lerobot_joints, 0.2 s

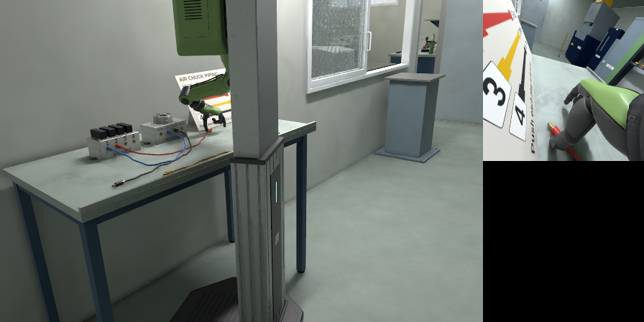R joints -2 35 74 -103 142, 268 -541 881, -1 -23 -97, -83 -53 14, 51, tips 15 2 124, 15 92 126, 6 44 74, -10 40 66. Torso joints 884. Base. Camera -478 1204 1343, 32 -89 -32, -95 -32 -4
{"j1.pos": -2.3, "j2.pos": 35.5, "j3.pos": 74.3, "j4.pos": -103.3, "j5.pos": 141.6, "grip.pos": 53, "thumb_x.pos": 14.8, "thumb_y.pos": 1.7, "thumb_z.pos": 124.3, "index_x.pos": 14.7, "index_y.pos": 91.6, "index_z.pos": 125.7, "middle_x.pos": 6.2, "middle_y.pos": 43.8, "middle_z.pos": 73.8, "ring_x.pos": -9.7, "ring_y.pos": 40.1, "ring_z.pos": 65.7, "t1.pos": 884.1, "forward.pos": 0.0, "left.pos": 0.0, "turn_left.pos": 0.0}

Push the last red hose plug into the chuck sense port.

{"j1.pos": -4.5, "j2.pos": 35.8, "j3.pos": 77.7, "j4.pos": -103.1, "j5.pos": 144.7, "grip.pos": 40, "thumb_x.pos": 15.8, "thumb_y.pos": 11.3, "thumb_z.pos": 114.8, "index_x.pos": 15.7, "index_y.pos": 81.4, "index_z.pos": 111.6, "middle_x.pos": 6.2, "middle_y.pos": 43.9, "middle_z.pos": 73.9, "ring_x.pos": -9.7, "ring_y.pos": 40.1, "ring_z.pos": 65.7, "t1.pos": 884.1, "forward.pos": 0.1, "left.pos": 0.0, "turn_left.pos": 0.0}
